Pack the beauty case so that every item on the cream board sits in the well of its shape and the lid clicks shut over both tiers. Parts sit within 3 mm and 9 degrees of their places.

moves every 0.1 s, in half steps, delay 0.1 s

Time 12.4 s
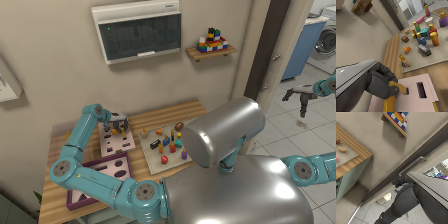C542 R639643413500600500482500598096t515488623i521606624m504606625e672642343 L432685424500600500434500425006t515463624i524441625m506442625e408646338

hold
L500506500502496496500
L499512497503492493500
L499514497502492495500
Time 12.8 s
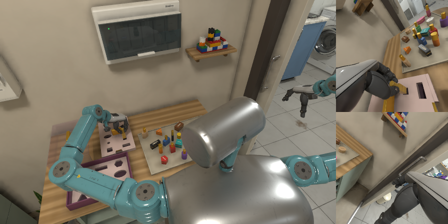C542 R639643413500600500482500598096t515488623i521606624m504606625e672642343 L432685424501600500436501423006t515463624i524441625m506442625e407646337

L500510500
L500514500
L500518500
L498520499
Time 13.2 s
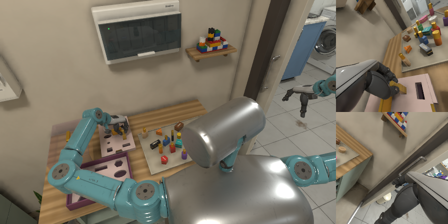C542 R639643413500600500482500598096t515488623i521606624m504606625e672642343 L432688423503600501438503422006t515463624i524441625m506442625e407648335

L500516500
L500510500
hold
hold
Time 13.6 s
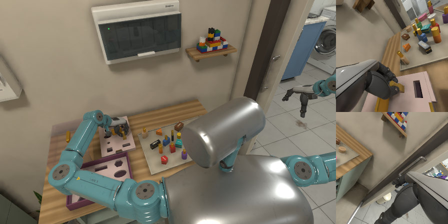C542 R639643413500600500482500598096t515488623i521606624m504606625e672642343 L432691423503600501438503422006t515463624i524441625m506442625e407649335

hold
Lt501496499i499503499m500502499
Lt500501500i500501500m500501500
Li500499500m500499500
Lt500501500i500498500m500498500
Lt500501500i500497500m500497500
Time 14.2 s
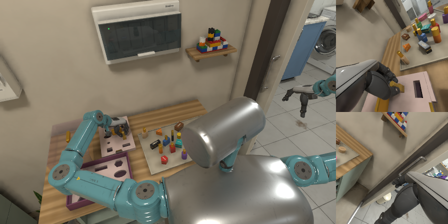C542 R639643413500600500482500598096t515488623i521606624m504606625e672642343 L432691423503600501438503422009t515465624i524440625m506442625e407649335

Lt500502500i500497500m500497500
Lt500508500i500492500m500491500
Lt500508500
Li500496500
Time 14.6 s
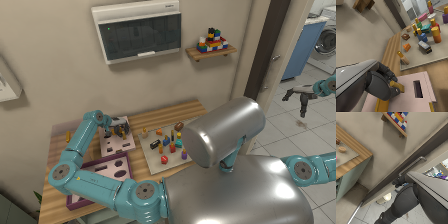C542 R639643413500600500482500598096t515488623i521606624m504606625e672642343 L432691423503600501438503422017t515468624i524436625m506437625e407649335

Lt500503500
hold
Lt500501500
hold
L502498501
L505486502
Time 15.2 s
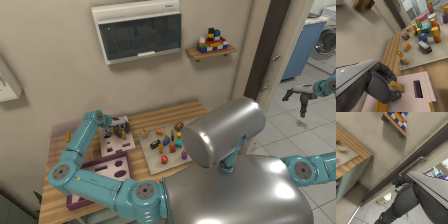C542 R639643413500600500482500598096t515488623i521606624m504606625e672642343 L432691423503600501438503422028t515475624i524432625m506431625e407649335

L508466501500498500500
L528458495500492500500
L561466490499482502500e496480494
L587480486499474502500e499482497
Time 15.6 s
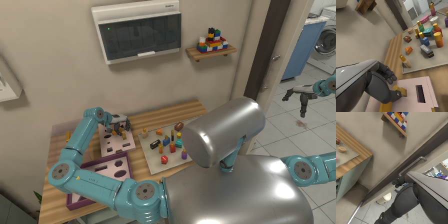C542 R639643413500600500482500598096t515488623i521606624m504606625e672642343 L435685423503600501440503420028t515475624i524432625m506431625e407647335

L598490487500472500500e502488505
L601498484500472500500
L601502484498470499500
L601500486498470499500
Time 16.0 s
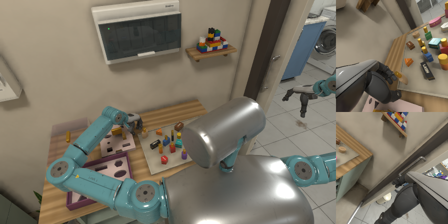C542 R639643413500600500482500598096t515488623i521606624m504606625e672642343 L457683420501600501459502409028t515475624i524432625m506431625e408644338

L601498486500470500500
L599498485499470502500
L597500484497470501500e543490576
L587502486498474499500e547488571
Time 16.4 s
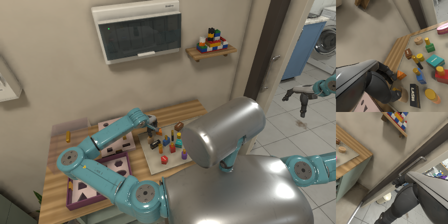C542 R639643413500600500482500598096t515488623i521606624m504606625e672642343 L476683417500600501477501403028t515475624i524432625m506431625e412644348

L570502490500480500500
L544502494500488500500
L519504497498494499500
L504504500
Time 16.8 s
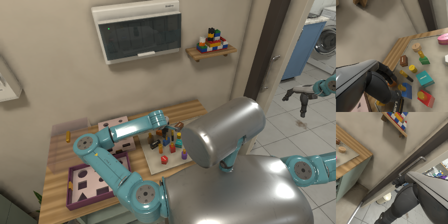C542 R639643413500600500482500598096t515488623i521606624m504606625e671642343 L491683415499600501492500400028t515475624i524432625m506431625e421642361

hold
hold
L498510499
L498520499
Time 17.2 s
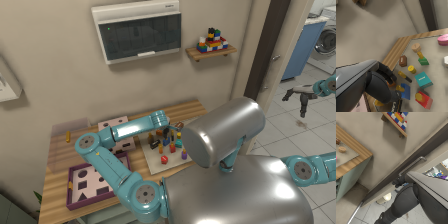C542 R639643413500600500482500598096t515488623i521606624m504606625e671642343 L491683414500600500493500400028t515475624i524432625m506431625e422642361

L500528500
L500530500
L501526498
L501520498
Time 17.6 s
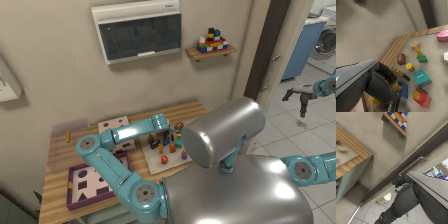C542 R639643413500600500482500598096t515488623i521606624m504606625e671642343 L491689414500600500493500400028t515475624i524432625m506431625e421645361

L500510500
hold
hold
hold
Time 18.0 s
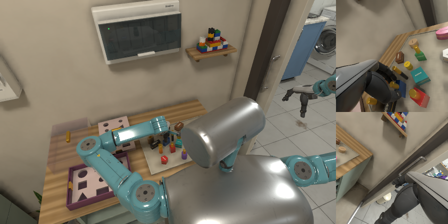C542 R639643413500600500482500598096t515488623i521606624m504606625e671642343 L491691414500600500493500400028t515475624i524432625m506431625e421647361

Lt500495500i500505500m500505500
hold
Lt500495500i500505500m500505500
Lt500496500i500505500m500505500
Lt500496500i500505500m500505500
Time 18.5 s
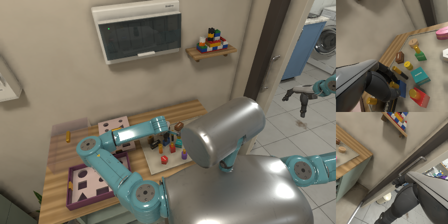C542 R639643413500600500482500598096t515488623i521606624m504606625e671642343 L491691414500600500493500400017t515469624i524437625m506437625e421647361

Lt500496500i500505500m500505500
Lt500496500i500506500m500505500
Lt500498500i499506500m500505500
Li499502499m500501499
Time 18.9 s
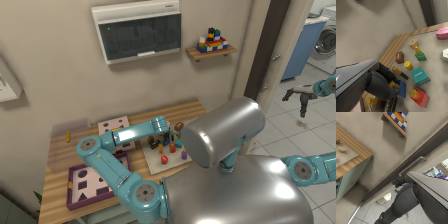C542 R639643413500600500482500598096t515488623i521606624m504606625e671642343 L491691414500600500493500400009t515466625i525443626m506443626e421646361

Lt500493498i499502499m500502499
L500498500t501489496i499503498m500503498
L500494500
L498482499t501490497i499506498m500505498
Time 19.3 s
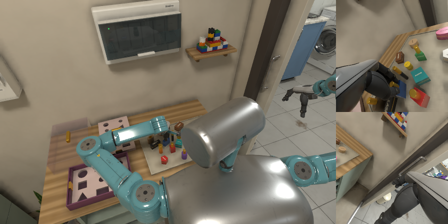C542 R639643413500600500482500598096t515488623i521606624m504606625e671642343 L491691414500600500493500400007t515465624i524443626m506443626e421646361

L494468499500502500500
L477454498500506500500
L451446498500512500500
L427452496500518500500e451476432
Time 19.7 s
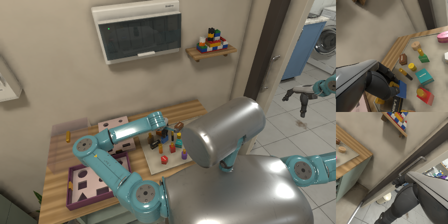C542 R639643413500600500482500598096t515488623i521606624m504606625e671642343 L488683414500600500490500401006t515465624i524443626m507443626e420644359

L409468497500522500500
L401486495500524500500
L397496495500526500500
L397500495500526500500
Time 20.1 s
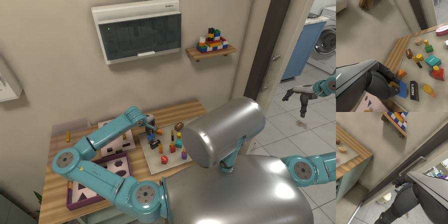C542 R639643413500600500482500598096t515488623i521606624m504606625e672642343 L466678413500600500471500404006t515465624i524443626m507443626e408642339

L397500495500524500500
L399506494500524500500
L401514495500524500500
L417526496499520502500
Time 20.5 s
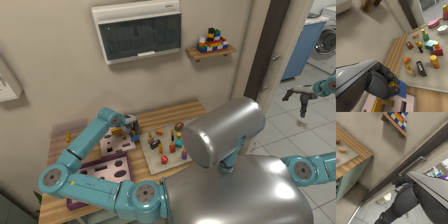C542 R639643413500600500482500598096t515488623i521606624m504606625e672642343 L447678412500600500457500410006t515465624i524443626m507443626e405643329

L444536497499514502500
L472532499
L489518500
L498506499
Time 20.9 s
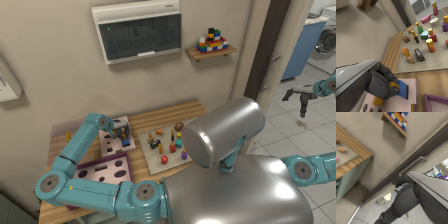C542 R639643413500600500482500598096t515488623i521606624m504606625e672642343 L436685412500600500449500414006t515465624i524443626m507443626e404645324

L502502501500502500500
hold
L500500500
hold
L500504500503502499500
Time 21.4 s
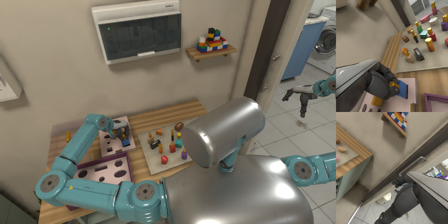C542 R639643413500600500482500598096t515488623i521606624m504606625e671642343 L436685412500600500448500414006t515465624i524443626m507443626e404645324

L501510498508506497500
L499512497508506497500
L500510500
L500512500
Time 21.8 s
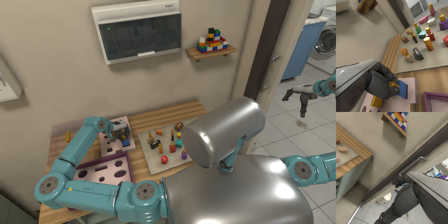C542 R639643413500600500482500598096t515488623i521606624m504606625e671642343 L436687412502600504446504416006t515465624i524443626m507443626e403646322

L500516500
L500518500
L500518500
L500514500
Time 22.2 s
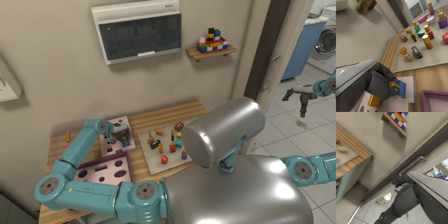C542 R639643413500600500482500598096t515488623i521606624m504606625e671642343 L436690412502600504446504416006t515465624i524443626m507443626e403647322

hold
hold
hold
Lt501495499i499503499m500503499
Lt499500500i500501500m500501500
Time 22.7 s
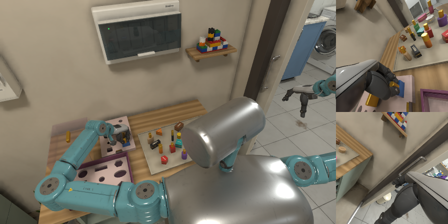C542 R639643413500600500482500598096t515488623i521606624m504606625e671642343 L436692412502600504446504416006t515465624i524443626m507443626e403647322

Lt500501500i500499500m500499500
Lt500501500i500498500m500498500
Lt500502500i500497500m500497500
Lt500502500i500497500m500497500
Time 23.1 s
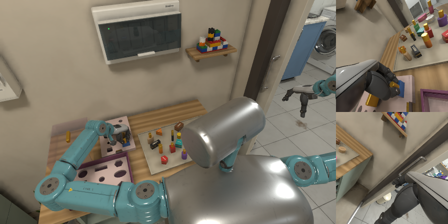C542 R639643413500600500482500598096t515488623i521606624m504606625e671642343 L436692412502600504446504416010t515467625i525442626m507442626e403647322

Lt500508500i500491500m500491500
Li499491500m500491500
hold
hold
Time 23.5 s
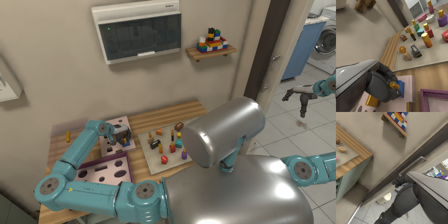C542 R639643413500600500482500598096t515488623i521606624m504606625e671642343 L436692412502600504446504416024t515473625i524434626m507434626e403647322

hold
hold
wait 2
L504486500
L512462499
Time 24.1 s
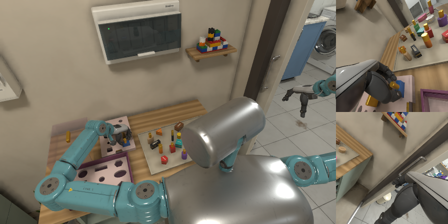C542 R639643413500600500482500598096t515488623i521606624m504606625e671642343 L437691412502600504446504416029t515475625i524431626m507431626e403647322

L535448496e501482512
L566448490497500501500
L591462488
L603480485497498501500
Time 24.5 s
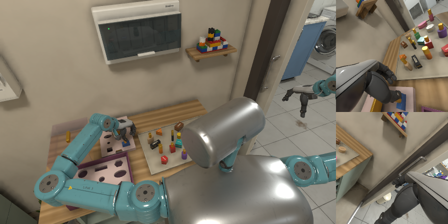C542 R639643413500600500482500598096t515488623i521606624m504606625e671642343 L449681410501600503446503416029t515475625i524431626m507431626e404644325

L606492484
L608498485
L609500485498498499500e518490558
L608500485497498501500
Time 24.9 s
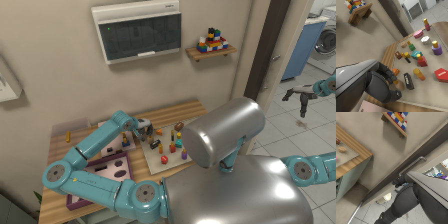C542 R639643413500600500482500598096t515488623i521606624m504606625e671642343 L469680407501600502447502415029t515475625i524431626m507431626e406644332

L608500485497498501500
L606504484
L592512486
L568524489
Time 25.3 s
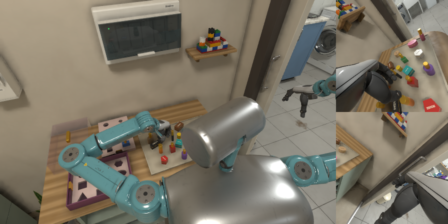C542 R639643413500600500482500598096t515488623i521606624m504606625e671642343 L493681403500600501448500415029t515475625i524431626m507431626e415642352

L540524494498498499500
L517514497
L503506499500500500500
hold
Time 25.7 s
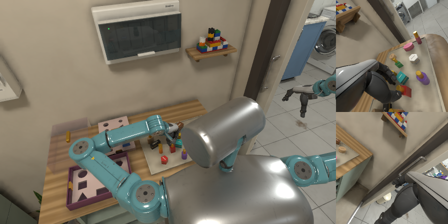C542 R639643413500600500482500598096t515488623i521606624m504606625e671642343 L499684402500600500449500414029t515475625i524431626m507431626e418643356

hold
hold
L500508500
L500518500500502500500
L500528500
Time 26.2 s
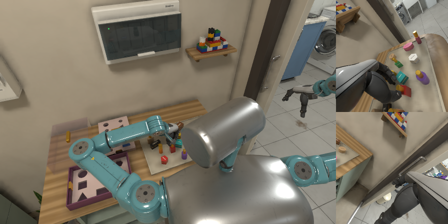C542 R639643413500600500482500598096t515488623i521606624m504606625e672642343 L499685402500600500448500414029t515475625i524431626m507431626e417645356

L499530502
L500526500
L500518500
L500510500
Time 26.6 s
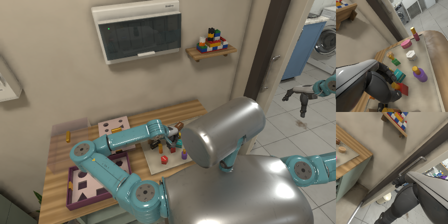C542 R639643413500600500482500598096t515488623i521606624m504606625e672642343 L499691402500600500448500415029t515475625i524431626m507431626e417647356

hold
hold
hold
Lt500494500i500507500m500506500
hold
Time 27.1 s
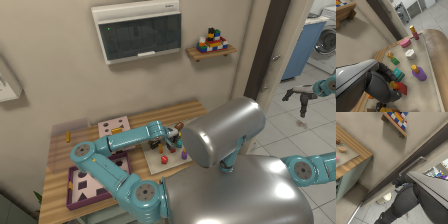C542 R639643413500600500482500598096t515488623i521606624m504606625e672642343 L499692402500600500448500415028t515475625i524431626m507431626e417648355

Lt500494500i500507500m500507500
Lt500495500i500507499m500507499
Lt500495500i500507499m500507499
Lt500499499i500502499m499502499
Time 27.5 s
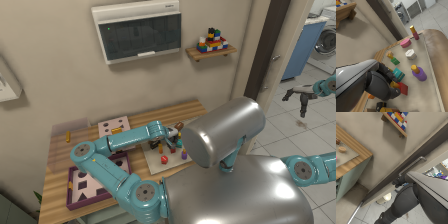C542 R639643413500600500482500598096t515488623i521606624m504606625e672642343 L499692402500600500448500415012t515468625i524441626m507440626e417648355

Lt500496498i499502499m499501499
Lt501492498i499503499m500502499
Lt501492498i499504499m500503499
L500498500i499505498
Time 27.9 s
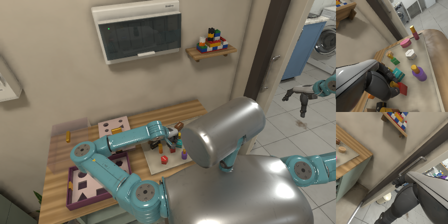C542 R639643413500600500482500598096t515488623i521606624m504606625e672642343 L499692402500600500448500415008t515465624i524441625m506443625e417648355

L500496500t501493498i499506498m500503499
L500494500t501496499i499505499m500502500
L498482499
L496466500e498474499
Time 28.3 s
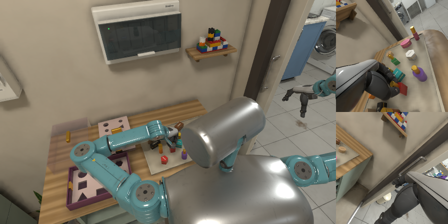C542 R639643413500600500482500598096t515488623i521606624m504606625e672642343 L499691402500600500448500415008t515466624i524442626m506444625e417648356

L484446502m500501499
L466428502
L443424501
L421438500
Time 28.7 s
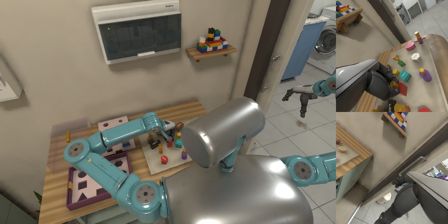C542 R639643413500600500482500598096t515488623i521606624m504606625e671642343 L493678403500600500448500415008t515466624i524442626m506444624e415641353

L405456501
L398472503
L394486503t501494498m500502499
L394494503t501493498
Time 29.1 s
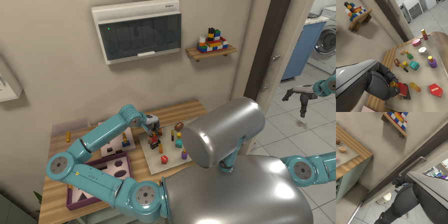C542 R639643413500600500482500598096t515488623i521606624m504606625e671642343 L473670403500600500448500415008t515466624i524442626m506444624e408639339

L392498502t501492498i499505498e483502435
L394500503t501493498e487502441
L394502503e492500450
L394504503499498502500e494502460
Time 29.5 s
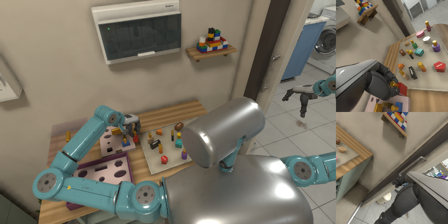C542 R639643413500600500482500598096t515488623i521606624m504606625e672642343 L448669404500600500448500415007t515465624i524442625m507444624e403641322

L394510503
L395518504
L401532502
L410548501
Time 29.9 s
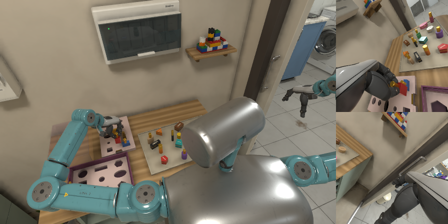C542 R639643413500600500482500598096t515488623i521606624m504606625e671642343 L428672404500600500448500414007t515465624i524442625m507444624e403641317

L431558502
L460560502
L482546501
L494522499t501495499
